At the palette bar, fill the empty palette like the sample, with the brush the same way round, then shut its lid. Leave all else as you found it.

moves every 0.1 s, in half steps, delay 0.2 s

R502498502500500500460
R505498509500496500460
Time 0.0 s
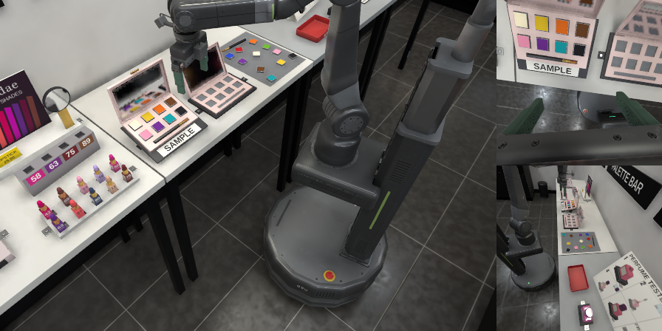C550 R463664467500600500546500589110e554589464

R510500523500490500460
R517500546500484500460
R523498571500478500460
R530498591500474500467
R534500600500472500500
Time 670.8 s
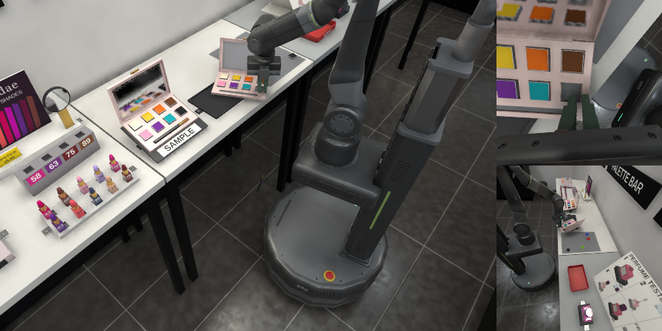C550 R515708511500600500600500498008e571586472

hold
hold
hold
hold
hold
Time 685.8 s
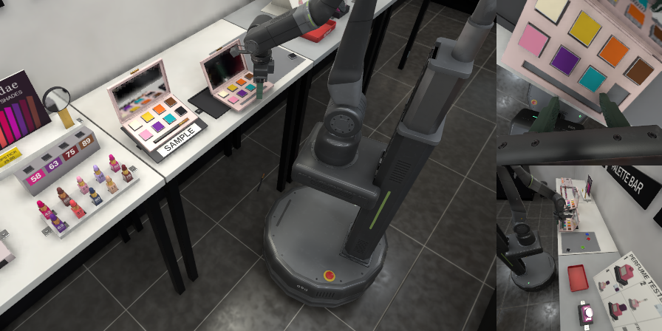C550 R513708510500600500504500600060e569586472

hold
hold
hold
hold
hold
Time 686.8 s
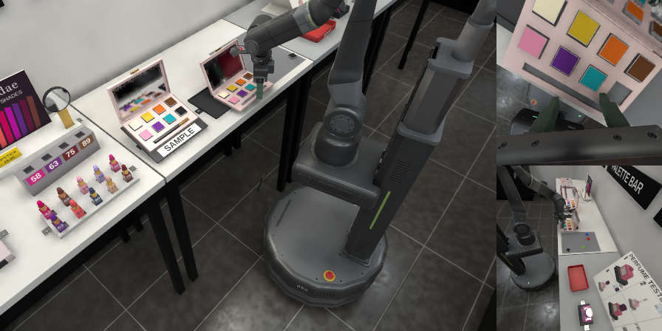C550 R513708510500600500504500600060e569586472

hold
hold
hold
hold
hold
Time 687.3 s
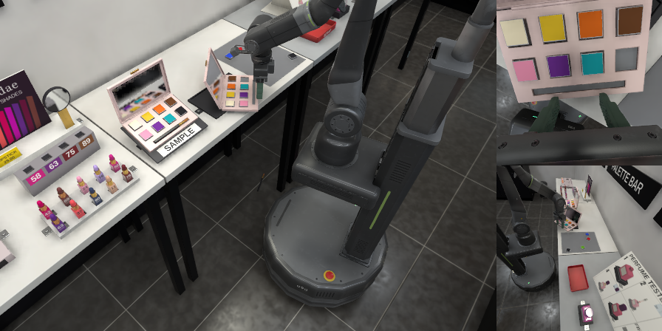C550 R513708510500600500504500600060e569586472

hold
hold
hold
hold
hold
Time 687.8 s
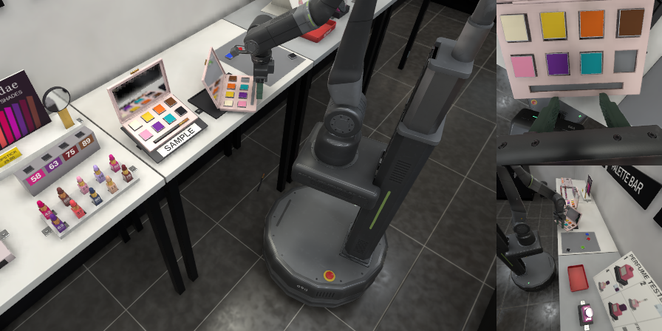C550 R513707510500600500504500600060e569586472

hold
hold
hold
hold
hold
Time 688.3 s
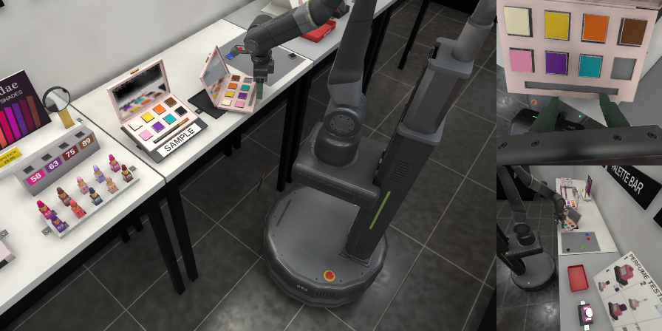C550 R513708510500600500504500600060e569586472

hold
hold
hold
hold
hold
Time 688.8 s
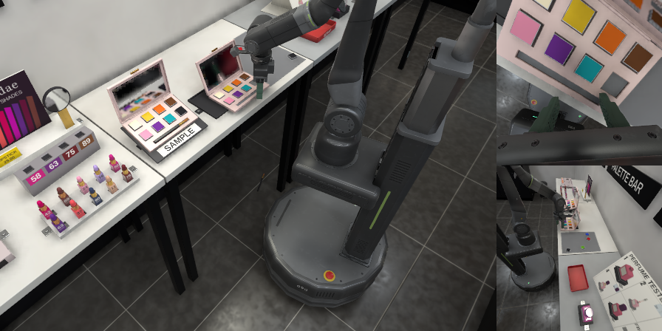C550 R513708510500600500504500600060e569586472

hold
hold
hold
hold
hold
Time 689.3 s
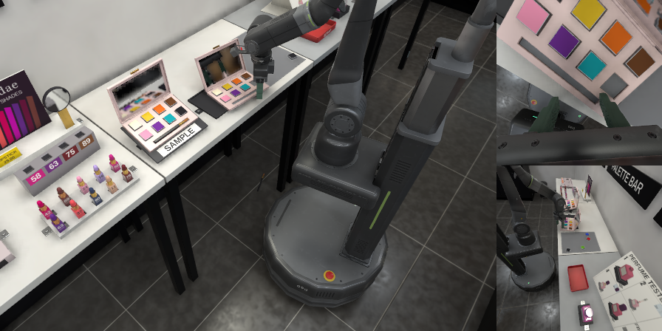C550 R513708510500600500504500600060e569586472

hold
hold
hold
hold
hold
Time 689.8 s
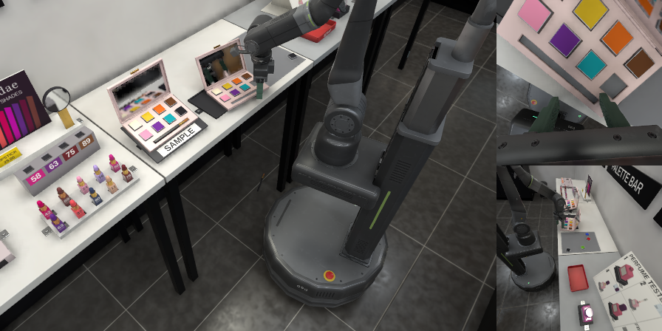C550 R513708510500600500504500600060e569586472

hold
hold
hold
hold
hold
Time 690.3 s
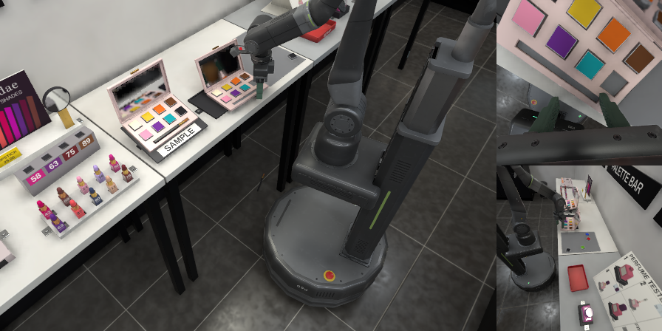C550 R513708510500600500504500600060e569586472

hold
hold
hold
hold
hold
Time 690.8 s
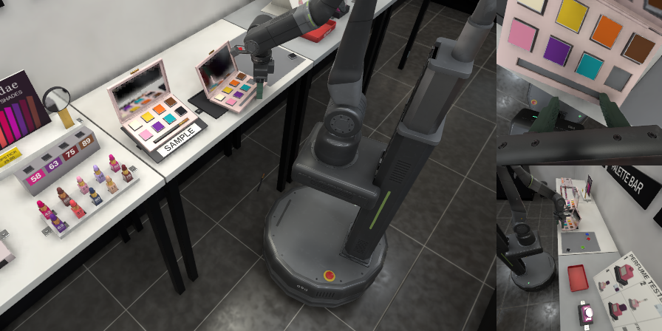C550 R513708510500600500504500600060e569586472

hold
hold
hold
hold
hold
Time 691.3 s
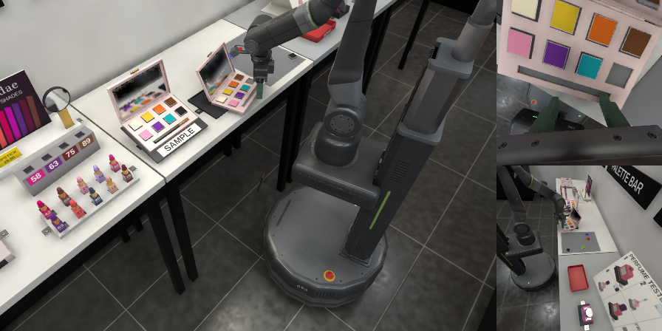C550 R513708510500600500504500600060e569586472

hold
hold
hold
hold
hold
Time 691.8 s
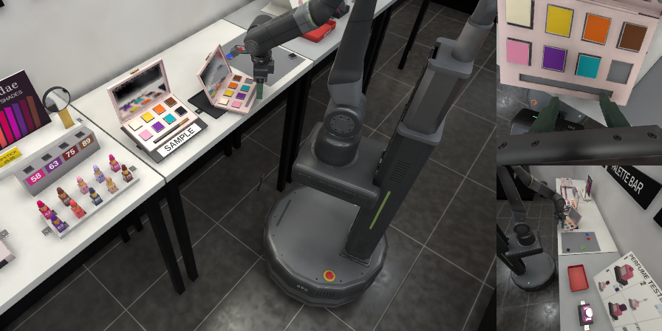C550 R513708510500600500504500600060e569586472

hold
hold
hold
hold
hold
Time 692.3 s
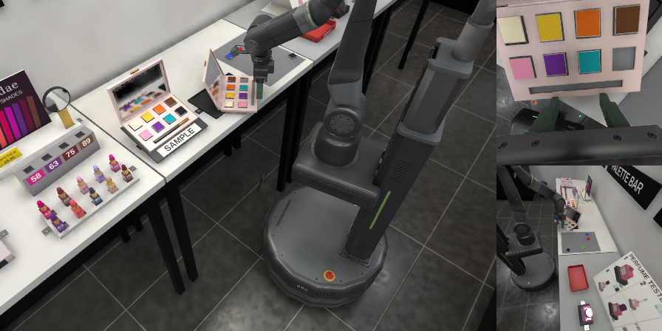C550 R513708510500600500504500600060e569586472

hold
hold
hold
hold
hold
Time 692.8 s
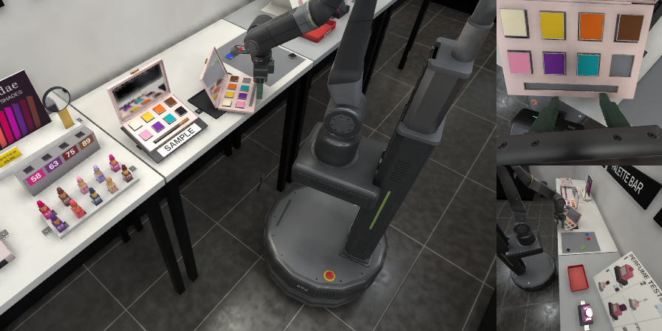C550 R513708510500600500504500600060e569586472

R500480500500500500520
R500456500500502498500
R502424500499510494500
R500400500498518490500
R500384500498530484500
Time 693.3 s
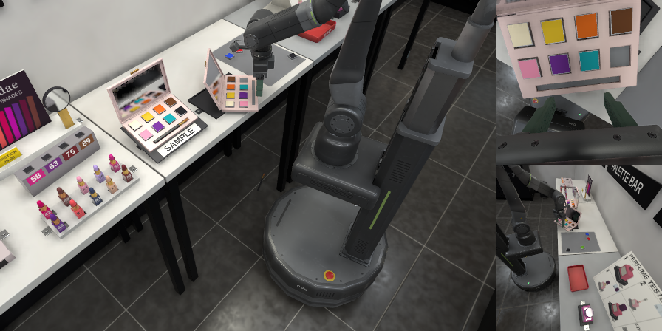C550 R513699510502600500507500600080e575586470

R496382503494540477500
R474396518492546475500
R447418538490546475500
R427454552488546476500
R422486556488546477500
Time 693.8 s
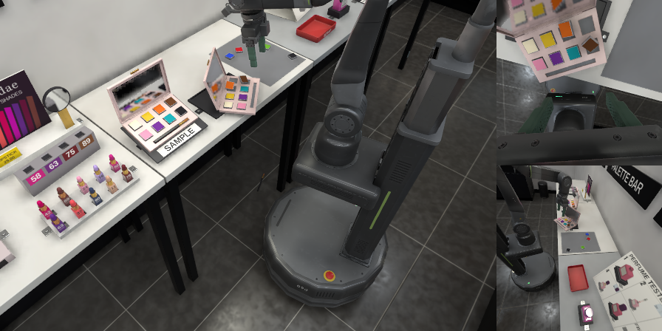C550 R508671514518598491541501591080e571586471

R436502546489538481500
R458502531492526489500
R482500513495514495500
hold
hold
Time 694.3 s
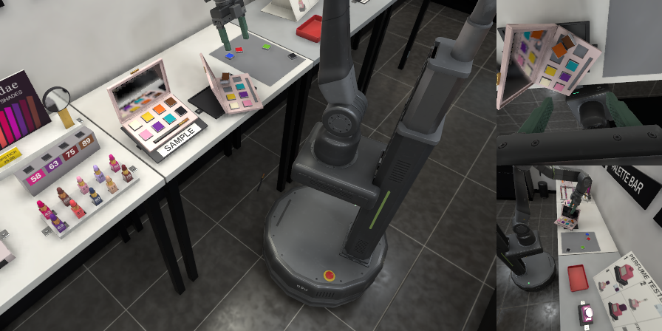C550 R493669524527593476565500576080e549591483

R502498500
hold
hold
hold
hold
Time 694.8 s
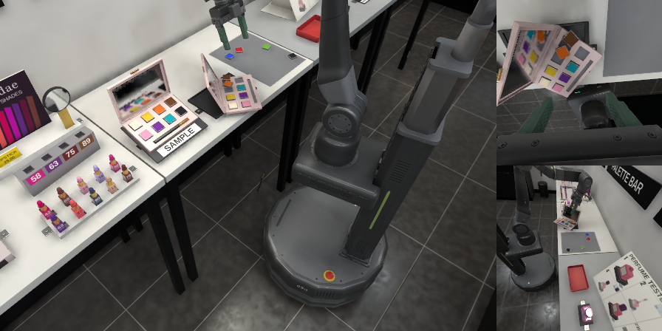C550 R493669524527593476566500575080e549591483

hold
hold
hold
hold
hold
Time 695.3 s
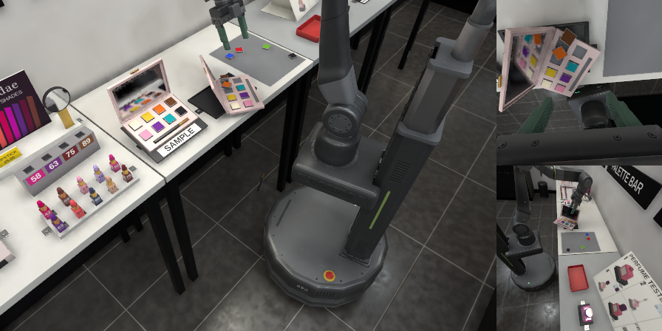C550 R493669524527593476566500575080e549591483

hold
hold
R472500486500474500510
R443500472500450500500
R428502466500438500500
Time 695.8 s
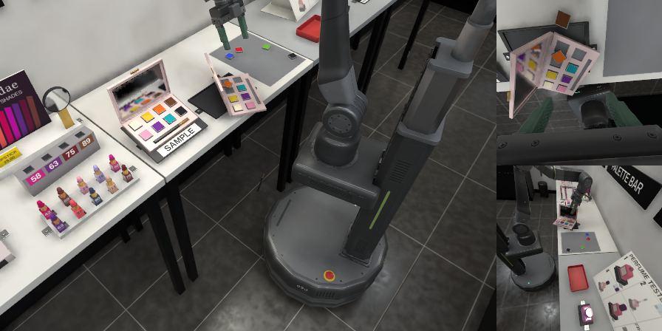C550 R491669523529593478560501580080e547592483

R430500466500438500500
R430500468500438500500
R430500468500438502500
R430502468500438502500
R437500469500444500500
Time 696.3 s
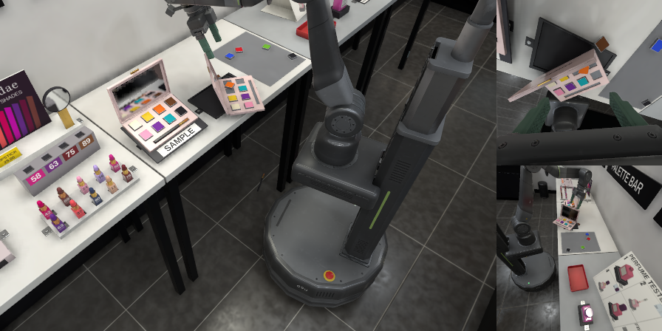C550 R472669514536593497507500600090e534596479

R461500482500464500500
hold
hold
hold
hold
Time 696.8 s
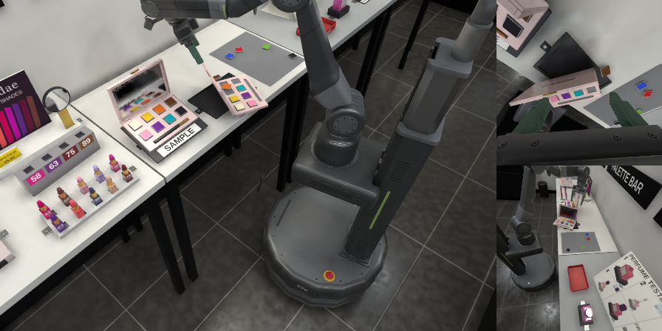C550 R463669510536593507479500598090e528599476

hold
R504498499
hold
R504498499
hold
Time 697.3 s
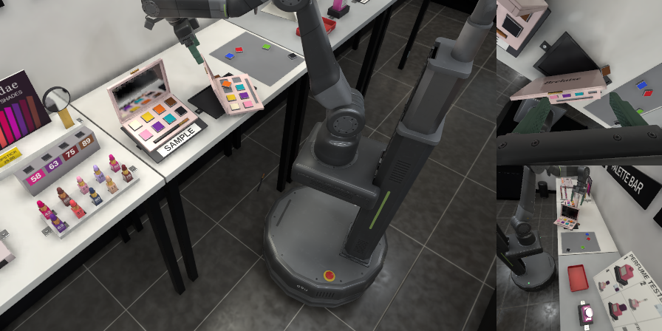C550 R463669510535593507480500598090e528599476

hold
hold
hold
hold
hold
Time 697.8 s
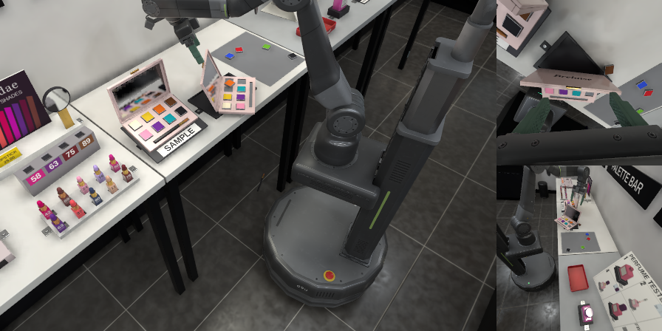C550 R463669510535593507480500598090e528599476

hold
hold
hold
hold
hold
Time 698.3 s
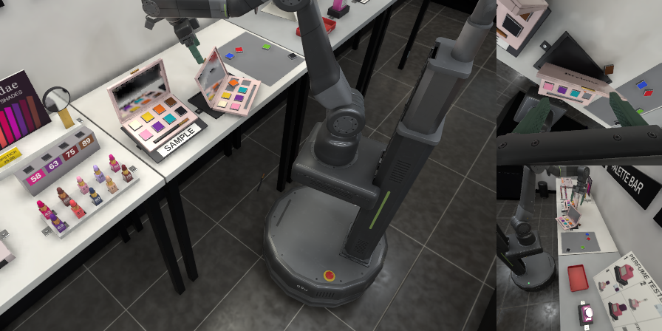C550 R463669510535593507480500598090e528599476

hold
R509498521500522500500
R515498542500542500500
R516500554500552500500
R518498552500552500500
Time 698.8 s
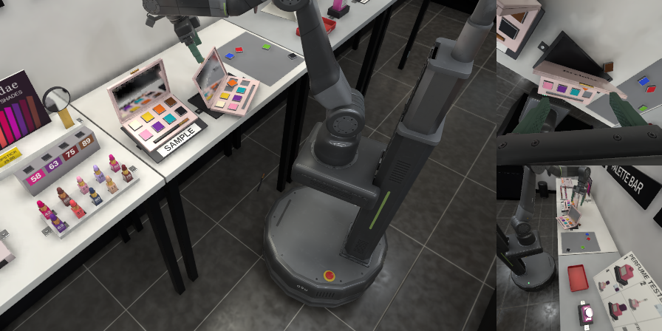C550 R464669514536593502495500600090e528599479

R518498550500552500500
R515498546500548500500
R510500529500530500500
R505498509
hold
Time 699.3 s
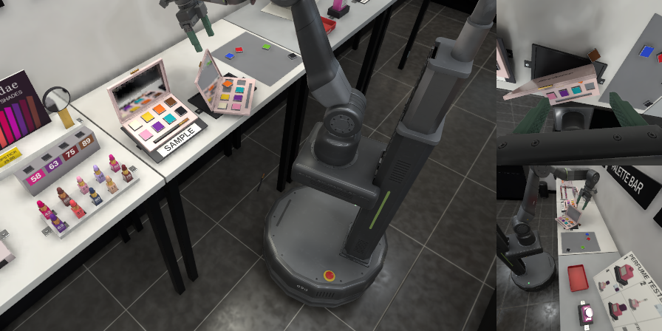C550 R468669527534593486536500593090e527601488

hold
hold
hold
hold
hold
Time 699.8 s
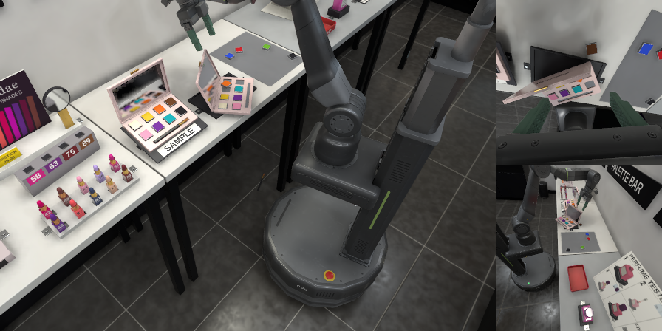C550 R468669526534593487536500593090e527601488

hold
hold
hold
hold
hold
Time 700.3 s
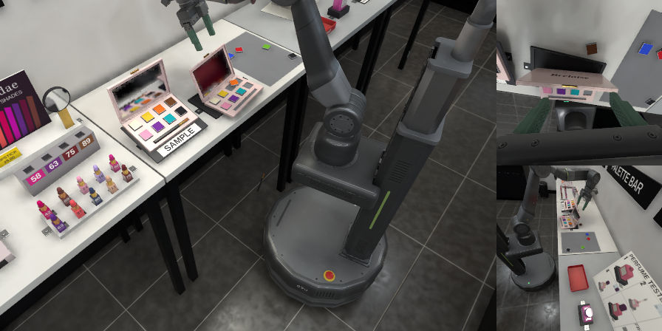C550 R468669526534593487536500593090e527601488

hold
hold
hold
R524526509500522502500
R545554515500544502500
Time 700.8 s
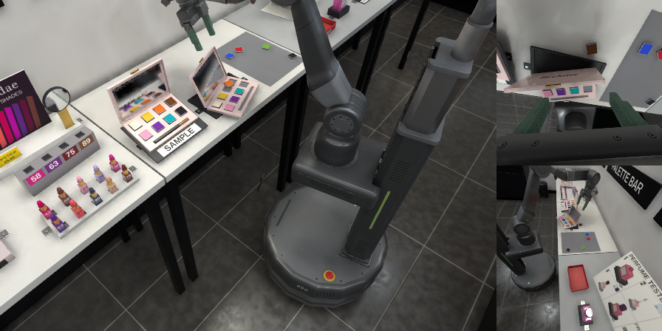C550 R468669526534593487536500593090e527601488

R556566520500552500500
R549560517500548500460
R530536512500530500460
R512516502502510498460
hold
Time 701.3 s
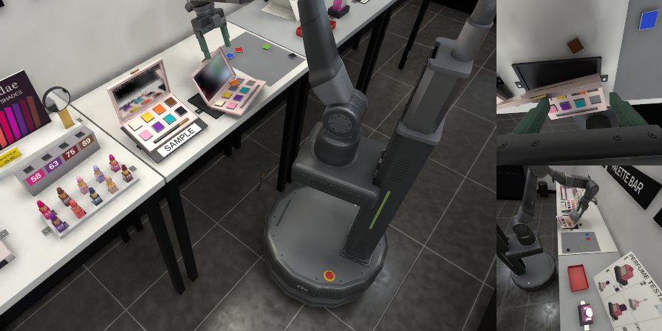C550 R479683531525593474568502573090e533599492

R504504497504498497500
R504502499500500500460
R504500499500500500460
R502500500500498498460
R502500498502498498460
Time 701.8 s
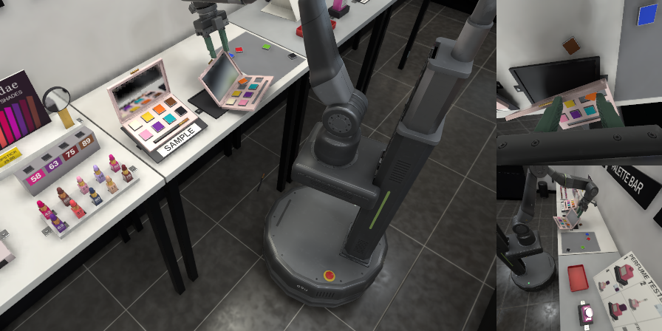C550 R479683531525593474569501572050e533599492

R502498500500500500500
R502500498500500500522
hold
hold
hold
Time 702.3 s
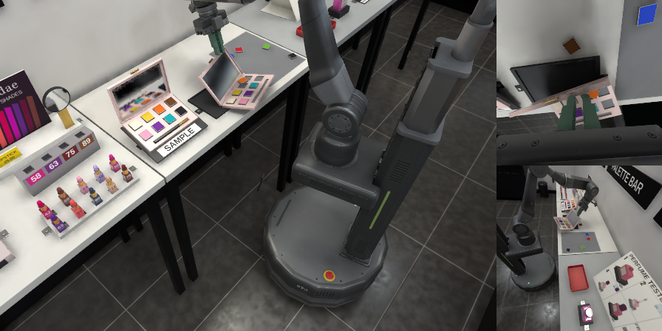C550 R478683531525593474570501572010e533599492

hold
hold
hold
hold
hold
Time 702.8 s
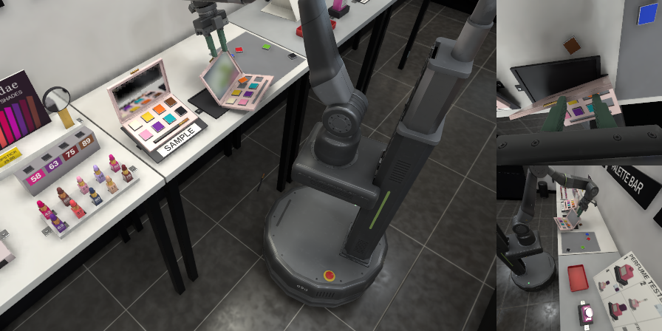C550 R478683531525593474570501572038e533599492

R502500500
hold
hold
hold
hold
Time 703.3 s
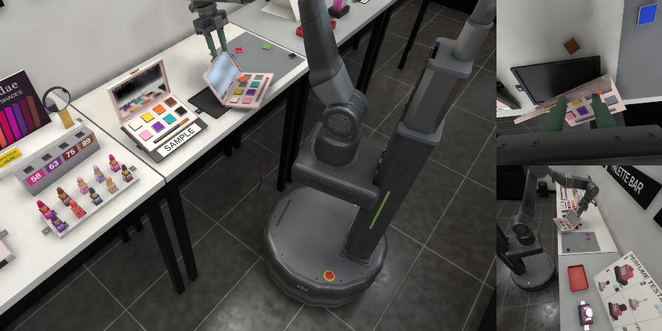C550 R478683531525593474570501572038e533599492

hold
hold
hold
hold
hold
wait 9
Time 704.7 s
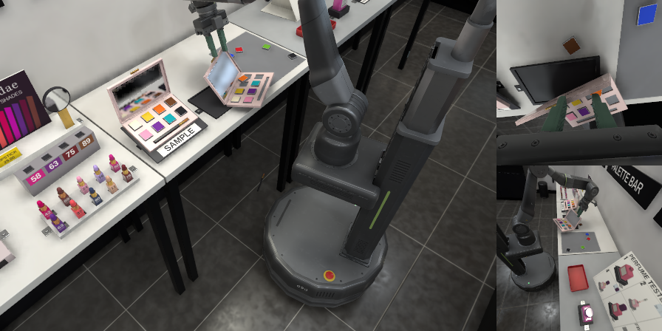C550 R478683531525593474569501572038e533599492

hold
hold
hold
hold
hold
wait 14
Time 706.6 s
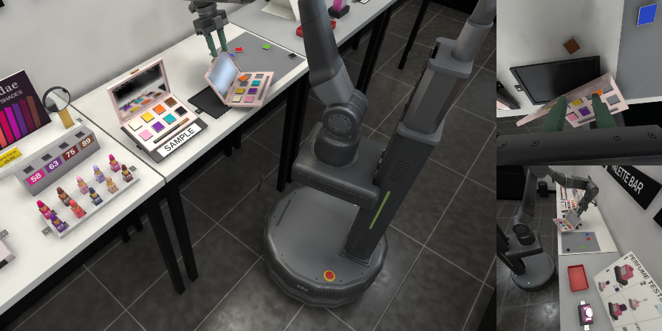C550 R478683531526593474569501572038e533599492

hold
hold
hold
hold
hold
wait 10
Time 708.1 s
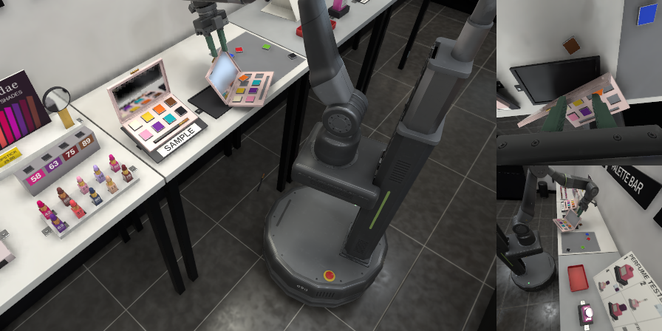C550 R478683531526593474569501572038e533599492

hold
hold
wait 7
R502448498
R502404498500496502540
R504420497493474505540
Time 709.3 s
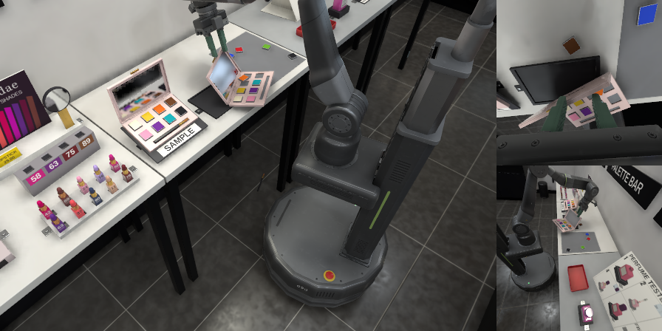C550 R478679531526593474569501572038e534598491

R502472500487450508540
R500498500483438509540
R502500498483436511540
R504498497483436511522
R504498499483436511500
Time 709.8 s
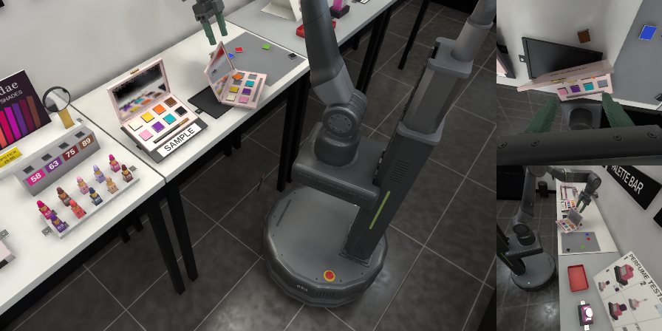C550 R478670531530592476533514593078e534598490

R502498500481436511500
R502500500481436511500
R502500498483436511500
R502500498484436513500
R502498498484436513500
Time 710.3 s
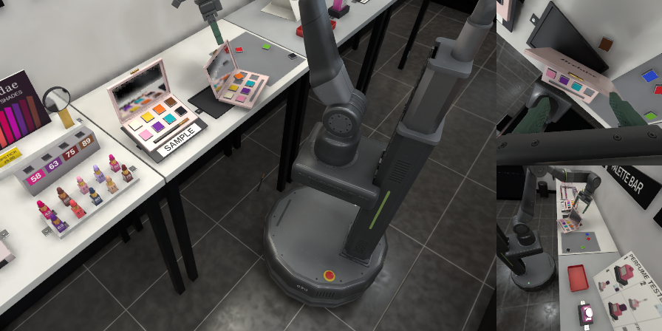C550 R479670531534592480474530592090e533598490

R502498500483436511500
R502498500483436511500
R502498500483436511500
R502498498483436511500
R502500498485442510500
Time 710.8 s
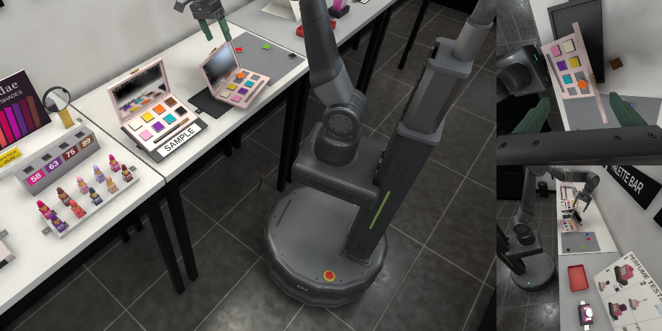C550 R479669531535593486425536555090e534598488

R502500500491464507500
R502498500496486503500
R502498500
hold
hold
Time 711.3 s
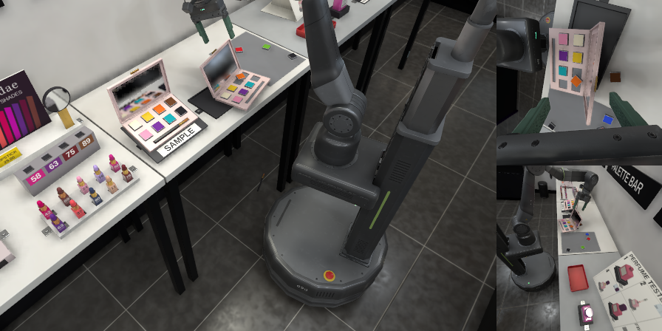C550 R479669531534593489411536529090e535597487

hold
hold
hold
hold
hold
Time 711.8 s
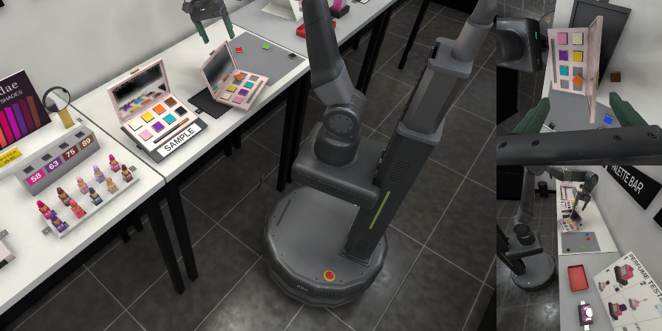C550 R479669531534593489411536529090e535597487

hold
hold
hold
hold
hold
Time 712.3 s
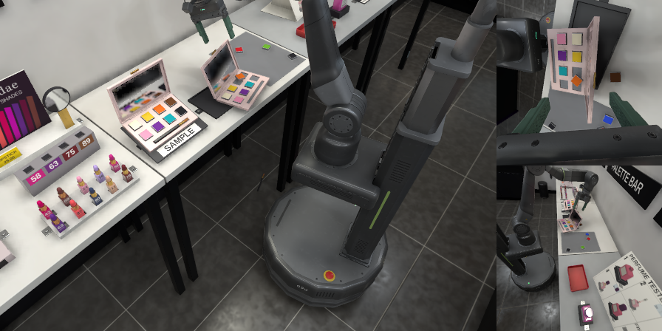C550 R479669531534593489411536529090e535597487

R503500522500520500500
R503500544500540500500
R504500554500548500500
R503498548500546500500
R503498530500528500500
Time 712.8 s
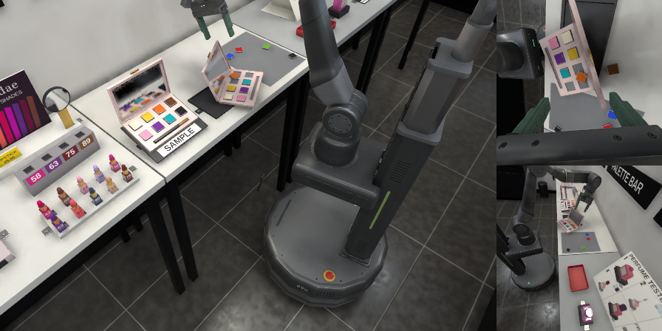C550 R479670538530593481420536549090e533599493

R502498510
hold
hold
hold
hold
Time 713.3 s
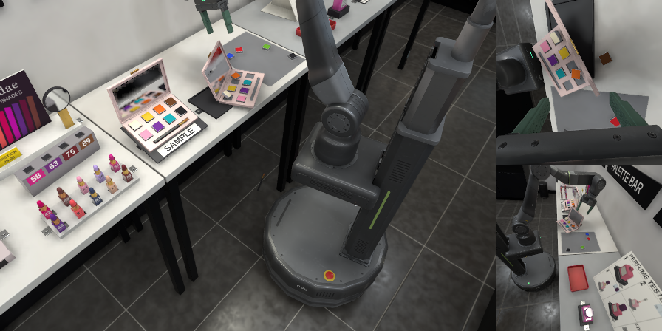C550 R479669542528593477427536558090e532600496

hold
hold
R502498498
hold
hold
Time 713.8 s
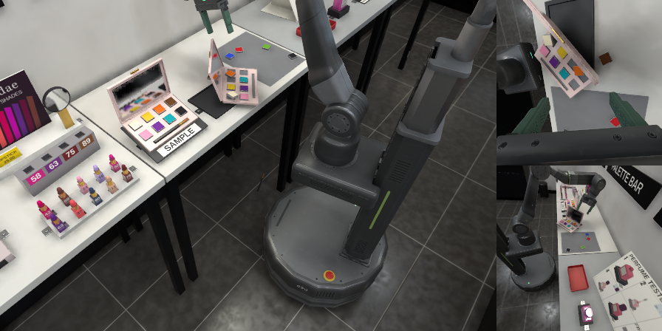C550 R479669542528593478427536558090e532600496

R502500498
hold
hold
hold
hold
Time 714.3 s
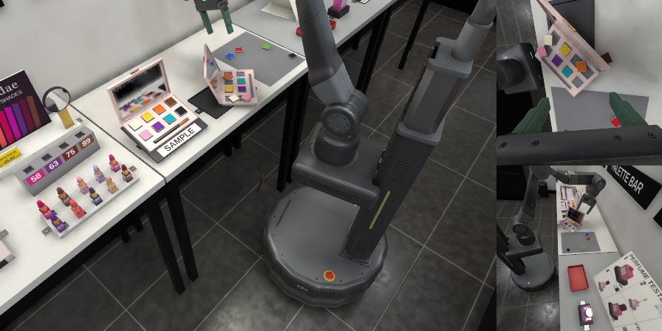C550 R479670542528593478427536558090e532600495

hold
hold
hold
hold
hold
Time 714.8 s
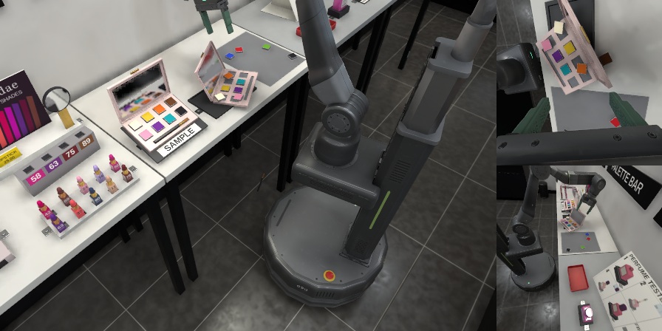C550 R479670542528593478427536558090e532600495

R472498486500480500500
R443498472500460500500
R428500465500450500500
R436498465500454500500
R462498477500470502500
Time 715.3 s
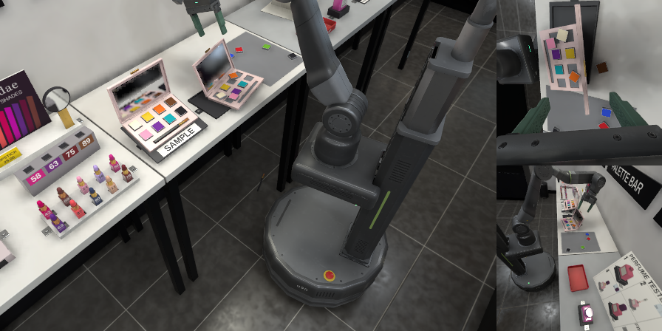C550 R469670537533593485416536539090e525604493

hold
hold
hold
hold
hold
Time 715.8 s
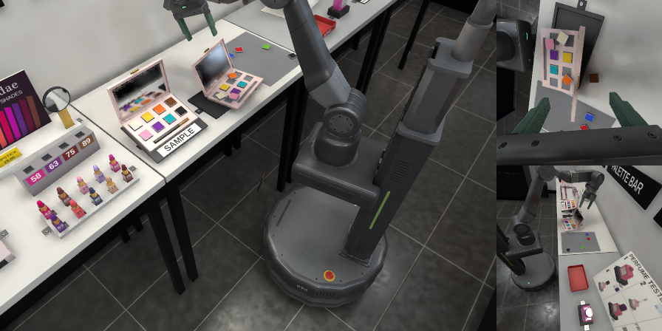C550 R464669534534593489411535528090e522605492

hold
hold
hold
hold
hold
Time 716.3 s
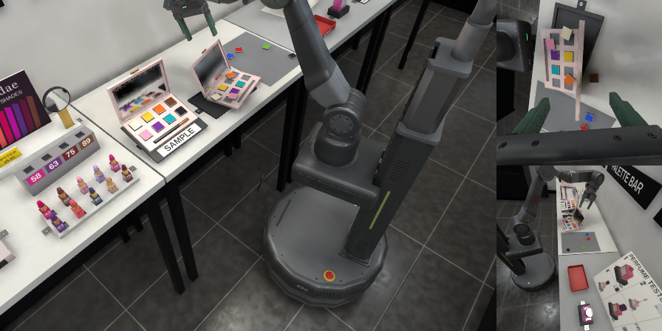C550 R464669534534594489411535528090e522605492

hold
hold
hold
R510526497500498500500
R517554493500496500500
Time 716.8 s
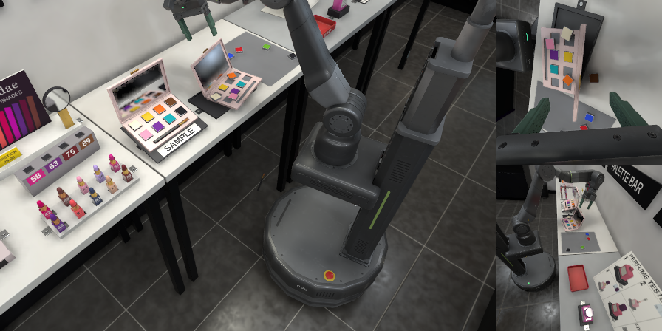C550 R464669534534594489411535528090e522605492

R523566492500496500500
R521560493500496500460
R514536496500498500460
R506512497500500500460
hold
